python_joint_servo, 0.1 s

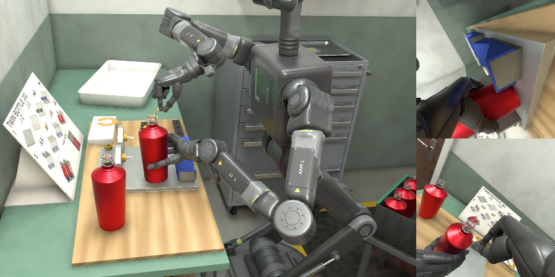R joints 115 15 -90 122 60 -100 106, 420 20 251, 26 -1 -97, 96 -2 26, 0, tips 14 34 124, 17 47 124, 6 44 69, -10 41 61, -21 40 55. L joints 29 47 -47 132 25 -37 -52, 455 73 100, 93 -12 -34, 14 99 4, 69, tips 16 -4 125, 22 -90 128, 5 -87 126, -13 -90 121, -28 -103 103. Torso joints 248. Base. Camera 554 1194 762, -21 -86 -46, -98 21 5
right.servo_j([2.003, 0.258, -1.564, 2.137, 1.039, -1.752, 1.843])
right.gripper.move(0.000)
right.move_thumb(0.014, 0.034, 0.124)
right.move_index(0.017, 0.047, 0.124)
right.move_middle(0.006, 0.044, 0.069)
right.move_ring(-0.010, 0.041, 0.061)
right.move_little(-0.021, 0.040, 0.055)
left.servo_j([0.510, 0.820, -0.817, 2.302, 0.428, -0.638, -0.913])
left.gripper.move(0.069)
left.move_thumb(0.016, -0.004, 0.125)
left.move_index(0.022, -0.090, 0.128)
left.move_middle(0.005, -0.087, 0.126)
left.move_ring(-0.013, -0.090, 0.121)
left.move_little(-0.028, -0.103, 0.103)
torso.move(0.248)
base.move(0.000, 0.000, 0.000)

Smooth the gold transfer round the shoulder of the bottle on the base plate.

right.servo_j([2.001, 0.225, -1.580, 2.140, 1.011, -1.771, 1.873])
right.move_thumb(0.015, 0.039, 0.123)
right.move_index(0.017, 0.044, 0.123)
right.move_middle(0.006, 0.044, 0.068)
right.move_ring(-0.010, 0.041, 0.062)
left.servo_j([0.512, 0.820, -0.817, 2.305, 0.430, -0.642, -0.912])
left.gripper.move(0.055)
left.move_thumb(0.015, -0.053, 0.116)
left.move_index(0.021, -0.068, 0.129)
left.move_middle(0.005, -0.065, 0.120)
left.move_little(-0.028, -0.102, 0.103)
